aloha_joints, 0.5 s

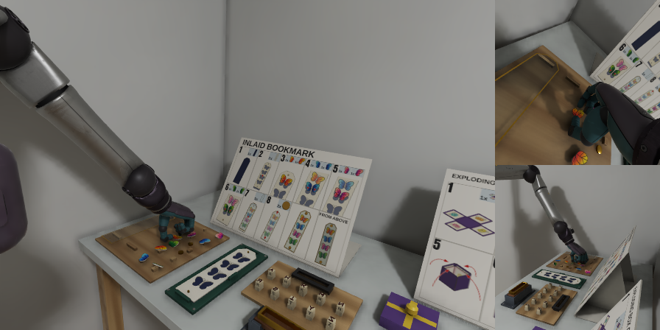R joints -37 90 -36 78 -26 -7 91, 629 67 2, 0 0 -100, 93 -37 0, 9, tips 18 29 106, 18 64 108, 6 43 75, -10 40 66, -22 39 60. Torso joints 872. Base. Camera -6 -306 423, 93 25 -26, 27 -96 4
[-0.650, 1.568, -0.628, 1.370, -0.445, -0.121, 1.585, 0.10, 0.018, 0.029, 0.106, 0.018, 0.064, 0.108, 0.006, 0.043, 0.075, -0.010, 0.040, 0.066, -0.022, 0.039, 0.060, 0.872, 0.000, 0.000, 0.000]

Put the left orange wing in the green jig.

[-0.651, 1.572, -0.629, 1.366, -0.443, -0.121, 1.586, 0.02, 0.017, 0.034, 0.106, 0.018, 0.060, 0.107, 0.006, 0.044, 0.075, -0.010, 0.040, 0.066, -0.021, 0.039, 0.060, 0.872, 0.000, 0.000, 0.000]
